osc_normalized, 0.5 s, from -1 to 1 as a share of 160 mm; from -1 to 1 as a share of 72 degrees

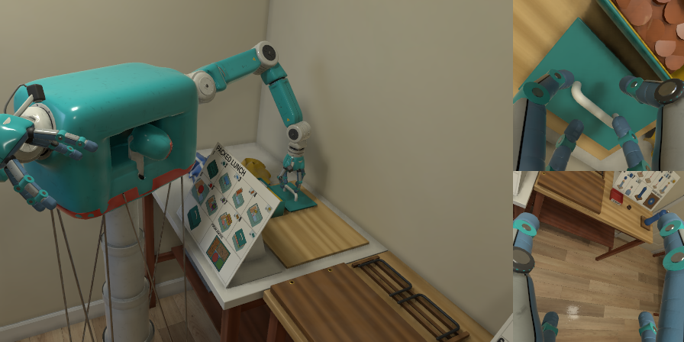R 317 -352 530, 57 52 -63, 65 -76 -5, 126, tips 0 -73 123, 72 0 123, 0 72 123, -72 0 123. L 230 602 96, -2 0 -100, -43 -90 1, 51, tips 0 34 123, 39 0 127, 0 -30 123, -29 0 128. Base. Camera 891 -693 879, -48 75 -46, 82 57 9

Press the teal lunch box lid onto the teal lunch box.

[0.000, 0.000, 0.000, 0.000, 0.000, 0.000, -1.00, 0.000, 0.000, 0.000, 0.000, 0.000, 0.000, 0.000, 0.000, 0.000, 0.000, 0.000, 0.000, 0.000, 0.000, 0.000, 0.000, 0.000, 0.000, -0.04, 0.000, 0.000, 0.000, 0.097, 0.000, -0.023, 0.000, -0.032, -0.004, -0.099, 0.000, -0.009, 0.000, 0.000, 0.000]
